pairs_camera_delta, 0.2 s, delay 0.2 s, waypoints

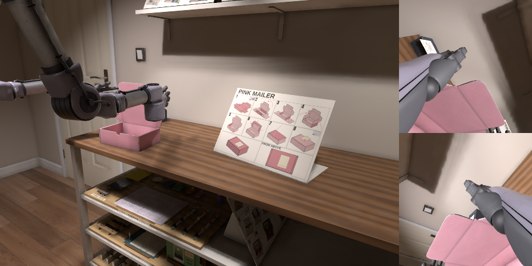R -224 -169 1164, -70 -35 62, 68 -7 73, 29, tips 56 104 74, 30 143 97, 5 153 102, -20 144 97, -45 124 83. L -406 -199 1254, 98 -7 -20, -19 14 -97, 29, tips 56 -104 74, 30 -143 97, 5 -153 102, -20 -145 97, -45 -124 82. Base. Camera 1217, 2 -96 -29

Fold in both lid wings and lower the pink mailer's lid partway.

R: position x=-45 y=+4 z=+1 rotation rx=+0.9 ry=+1.9 rz=+3.4 grip=+1 thumb thumb_x=+0 thumb_y=-1 thumb_z=+0 index index_x=+0 index_y=-1 index_z=-1 middle middle_x=+0 middle_y=+0 middle_z=+0 ring ring_x=+0 ring_y=-1 ring_z=+1 little little_x=+1 little_y=-2 little_z=+3 | L: position x=+25 y=+15 z=-32 rotation rx=-1.3 ry=-3.9 rz=-3.6 grip=+1 thumb thumb_x=+1 thumb_y=+1 thumb_z=+0 index index_x=+0 index_y=+0 index_z=+0 ring ring_x=+0 ring_y=+0 ring_z=+0 little little_x=+1 little_y=+3 little_z=+5 | base forward=+0 left=+0 turn_left=+0.0
